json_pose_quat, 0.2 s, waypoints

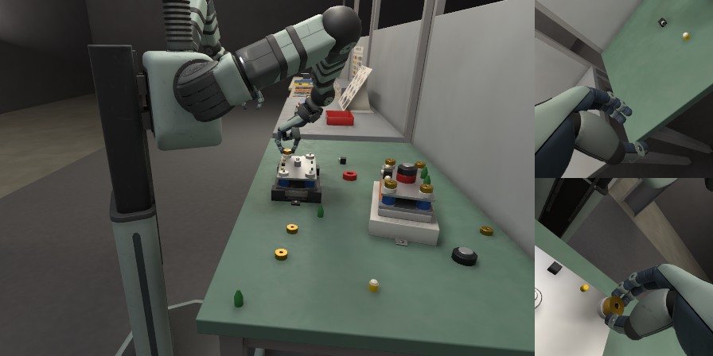R 362 10 941, 0 0 -100, -75 66 0, 18, tips 11 24 104, 21 54 105, 5 54 104, -8 34 51. L 374 389 1015, 0 -1 -100, -94 34 -1, 37, tips 12 -15 105, 20 -64 105, 5 -64 105, -8 -34 55. Base. Camera -75 -910 1248, 35 86 -37, 93 -37 1
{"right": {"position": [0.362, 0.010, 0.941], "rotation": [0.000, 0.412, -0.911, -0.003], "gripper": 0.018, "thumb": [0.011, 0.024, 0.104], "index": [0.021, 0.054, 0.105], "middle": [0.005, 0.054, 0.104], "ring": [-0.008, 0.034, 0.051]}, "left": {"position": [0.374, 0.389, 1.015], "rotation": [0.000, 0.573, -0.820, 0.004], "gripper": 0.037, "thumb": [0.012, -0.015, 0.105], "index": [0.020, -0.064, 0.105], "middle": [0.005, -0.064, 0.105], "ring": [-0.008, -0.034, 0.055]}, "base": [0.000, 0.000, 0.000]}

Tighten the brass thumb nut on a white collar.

{"right": {"position": [0.360, 0.009, 0.941], "rotation": [0.000, 0.178, -0.984, -0.002], "gripper": 0.003, "thumb": [0.015, 0.044, 0.097], "index": [0.018, 0.043, 0.101], "middle": [0.005, 0.046, 0.100], "ring": [-0.008, 0.034, 0.050]}, "left": {"position": [0.374, 0.389, 1.016], "rotation": [0.000, 0.573, -0.820, 0.003], "thumb": [0.012, -0.014, 0.105], "ring": [-0.008, -0.034, 0.054]}}
